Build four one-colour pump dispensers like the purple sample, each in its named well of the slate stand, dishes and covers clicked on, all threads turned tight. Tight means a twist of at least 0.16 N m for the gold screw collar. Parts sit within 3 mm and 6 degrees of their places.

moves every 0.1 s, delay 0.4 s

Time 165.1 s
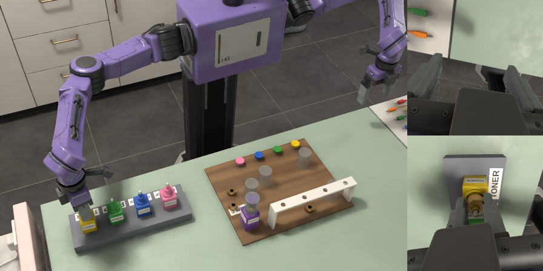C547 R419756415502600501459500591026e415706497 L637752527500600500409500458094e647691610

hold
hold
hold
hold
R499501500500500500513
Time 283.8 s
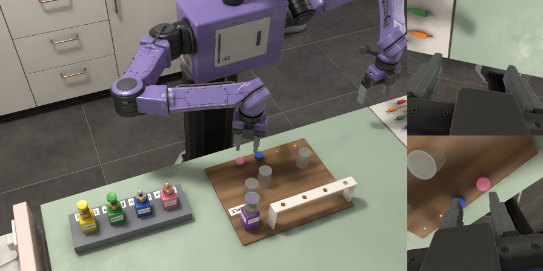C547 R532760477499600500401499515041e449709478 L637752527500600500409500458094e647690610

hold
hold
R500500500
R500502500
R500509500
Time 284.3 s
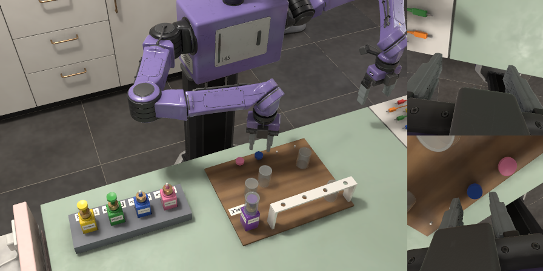C547 R541765482500600500401500514041e458712476 L637753527500600500409500458094e647690610

R500517500
R500523500
R500526500e500514500
R500525500e500517501
R500522500 Le501503500
R500515500
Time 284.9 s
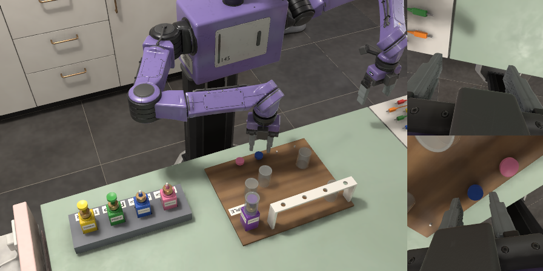C547 R541767482500600500401500514041e458713476 L637752527500600500409500458094e647690610

hold
hold
hold
R499500500500500500460
R499500500500500500460
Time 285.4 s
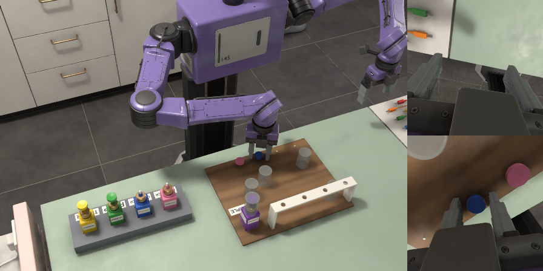C547 R541776482500600500401500514041e458719476 L637753527500600500409500458094e647690610

R499500500500500500460
R500500500500500500490
R500500500500500500490
R500500500500500500490
hold
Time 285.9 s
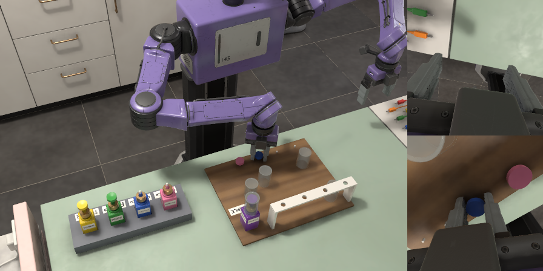C547 R541777482500600500401500514026e458719476 L637752527500600500409500458094e647691610

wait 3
R500491500
R499481500
R495473497
R489469494
R477469486
R465468478e467486507
R455468471500501500500e458489511
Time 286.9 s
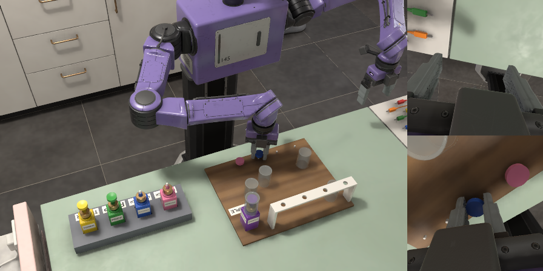C547 R541774482500600500401500514026e458718476 L637753527500600500409500458094e647691610

R448467468e453489515
R445468466e452488518
R444467466e454490520
R444467465e458491521
R443468465500501501500e463492521
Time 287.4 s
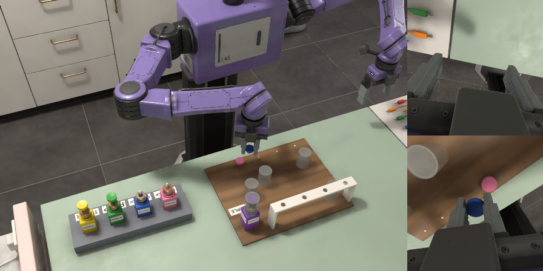C547 R531762475501600500401501514026e448712478 L637752527500600500409500458094e647690610

R442470464e466495521
R441472463e470498520
R440476463
R439481462
R438486461500501501500
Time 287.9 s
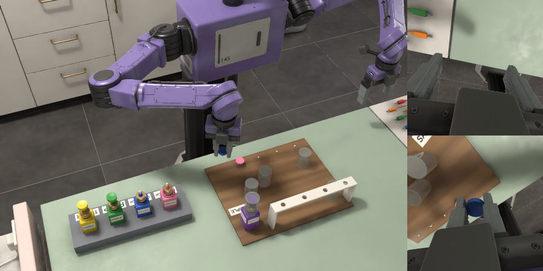C547 R511751463501600500401501515026e431708485 L637753527500600500409500458094e647691610

R438491461
R437496461
R437499461
R438504462500501500500e490507509
R441507464
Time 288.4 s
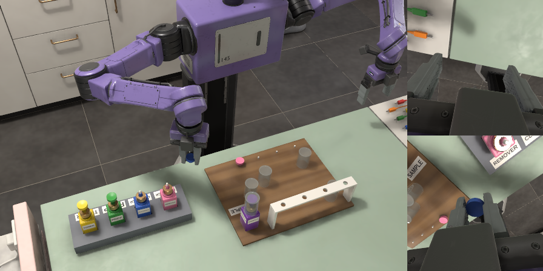C547 R486741447501600500401501516026e420707493 L637752527500600500409500458094e647691610

R450510470
R461510476
R476508485
hold
hold
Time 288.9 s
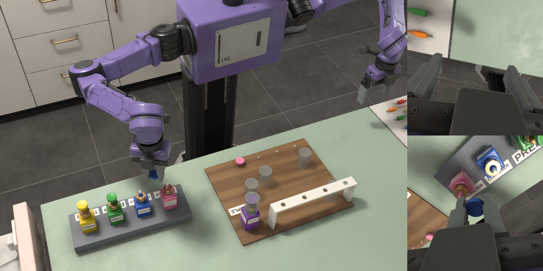C547 R463742432501600501401501517026e415709497 L637753527500600500409500458094e647691610

hold
hold
R500504500
R500507500
R500511501
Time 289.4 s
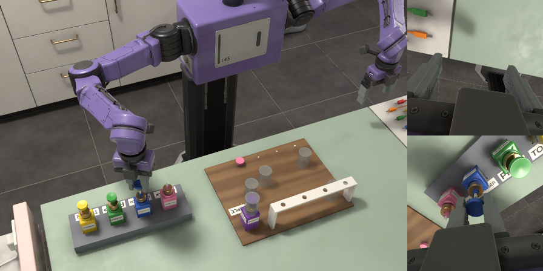C547 R455744427501600500401501517026e414710498 L637752527500600500409500458094e647691610

R500511501
R500512501
R500511500
R500512500
R500512500
R500509500
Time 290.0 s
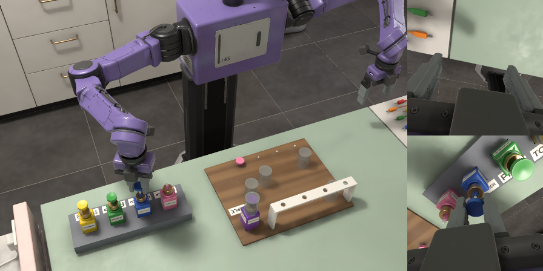C547 R455747428501600500401501517026e414710498 L637753527500600500409500458094e647691610

hold
R499501500
R499497500
R499496500
hold
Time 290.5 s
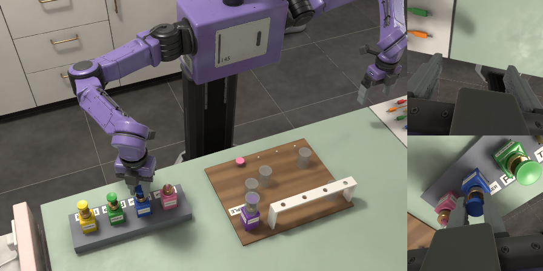C547 R455750428501600500401501517026e413711499 L637752527500600500409500458094e647691610

hold
hold
hold
hold
R500501500
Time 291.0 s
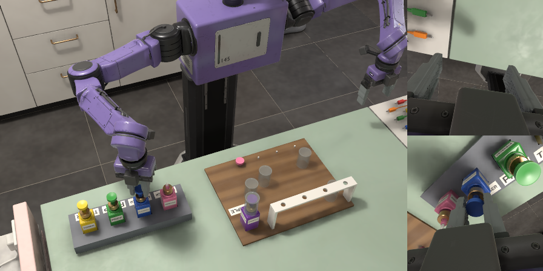C547 R455749427501600500401501517026e413711499 L637753526500600500409500458094e647691610

R500503500
hold
R499502500500500501513
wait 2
R500500500500500500500
hold
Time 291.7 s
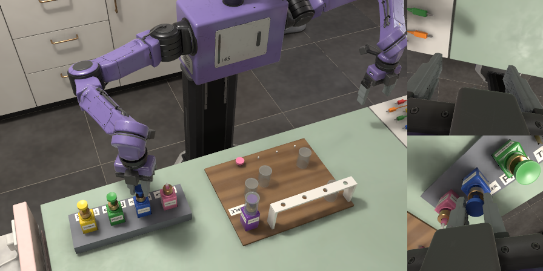C547 R455749428501600500401501517026e413711499 L637752527500600500409500458094e647691610

hold
R505489503
R512478508
R528474519
R543478530e504497495
R555486538500499500500
R561494542500499500503
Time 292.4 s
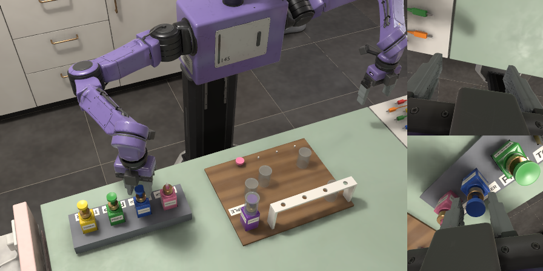C547 R455750427500600500401500517039e413711499 L637753527500600500409500458094e647691610

R564501543
R564508544
R564515544501499500500
R563521544e520502482
R562526542
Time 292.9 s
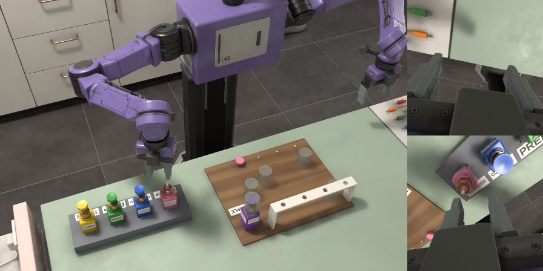C547 R470742438500600499401500516042e415709497 L637752527500600500409500458094e647690610

R560531542
R559533541500499499500
R559535541e536508477
R557534539e540510477
R554533537500499499500e542512478
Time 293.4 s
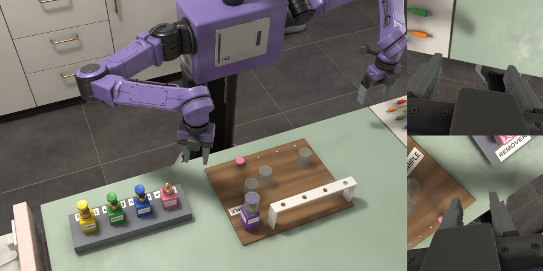C547 R495747455500600500401500516042e421708491 L637752527500600500409500458094e647690610

R545527531
R534521523
R521513514
hold
hold
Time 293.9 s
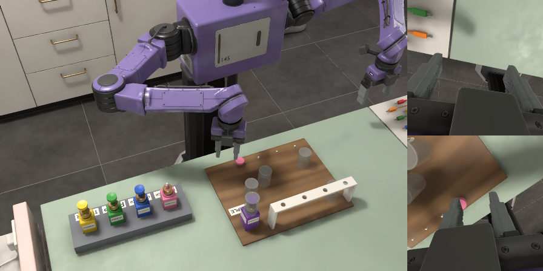C547 R515759468499600500401499515042e435711483 L637753527500600500409500458094e647691610

R501501501
hold
hold
R500508500
R500517500
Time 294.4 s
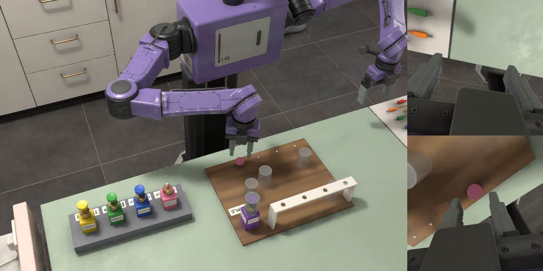C547 R526765476500600500401500514042e442712479 L637753527500600500409500458094e647690610

R500524500
R500526500e502513500
R500524500e502513500
R500522500e500514501
R500515500500500500500
hold
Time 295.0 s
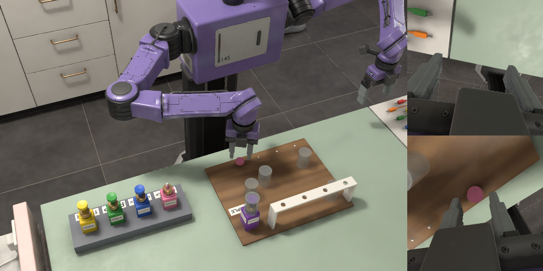C547 R526769476500600500401500514042e442714479 L637752527500600500409500458094e647690610

hold
hold
hold
R500500500500500500460
R500500500500500500460
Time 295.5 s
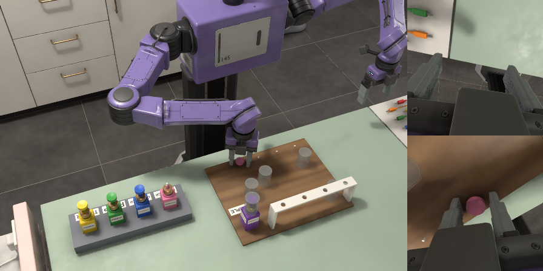C547 R526777476500600500401500514042e442718480 L637752527500600500409500458094e647690610

R500500500500500500467
hold
hold
hold
R500491500
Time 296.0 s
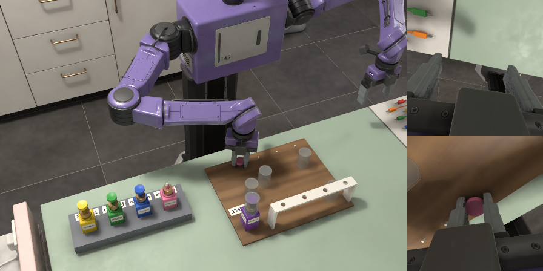C547 R526777476500600500401500514025e442719480 L637752527500600500409500458094e647690610

R499482499
R496473497
R491470493
R480469485e483489506
R469469476
R459469468
R452468464500501500500
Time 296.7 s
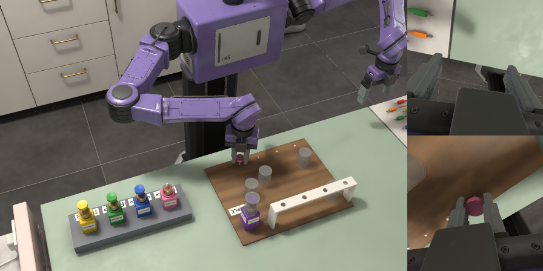C547 R525772476500600500401500514025e442716480 L637753527500600500409500458094e647690610

R449468462
R448468461500502501500e470492519
R448469460e475496517
R448470460
R447474459
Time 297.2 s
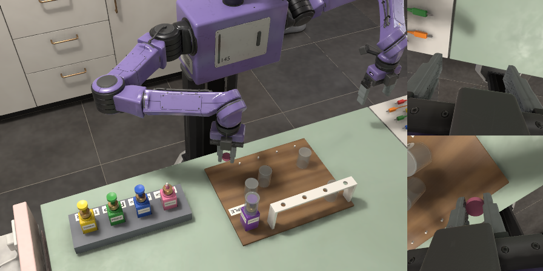C547 R513760465501600500401501515025e432712484 L637752527500600500409500458094e647691610

R446477458500501501500
R445483458
R447487460
R455493466500501500500e493502506
R465496474e495505504
